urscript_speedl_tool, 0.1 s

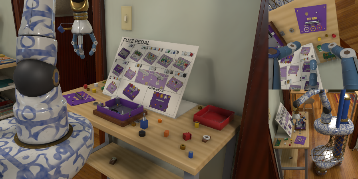R -225 221 1101, 2 100 6, 1 -6 100, 49, tips 0 -40 147, 25 14 147, -25 14 147. Base. Camera 432, 0 34 94, 100 0 0

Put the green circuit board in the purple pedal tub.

speedl(in_tool([-0.020, 0.098, 0.036, -0.08, -0.01, 0.35]), a=5)
rq_move(205)
set_thumb([0.000, 0.041, 0.002])
set_index([-0.022, -0.011, 0.002])
set_middle([0.022, -0.011, 0.002])
set_base([0.000, 0.000, 0.00])
